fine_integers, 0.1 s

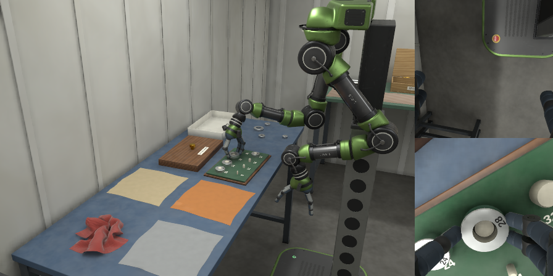R 465 15 903, -1 -3 -100, -46 -89 4, 47, tips 0 -33 145, 12 32 146, -12 32 146. L 117 212 804, 19 -6 -98, -98 7 -20, 126, tips 0 75 145, 12 -74 147, -12 -74 147. Base. Camera -122 1648 1690, 38 -85 -38, -91 -40 -1
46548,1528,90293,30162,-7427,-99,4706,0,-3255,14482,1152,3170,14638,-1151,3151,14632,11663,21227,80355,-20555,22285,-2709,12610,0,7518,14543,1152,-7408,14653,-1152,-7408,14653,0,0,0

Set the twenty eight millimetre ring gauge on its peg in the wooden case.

46512,1525,89699,30165,-7423,-91,3212,0,-1975,14190,1152,2096,14437,-1151,2078,14431,11654,21218,80359,-20552,22283,-2698,12610,0,7518,14543,1152,-7410,14652,-1151,-7410,14652,-1,21,0
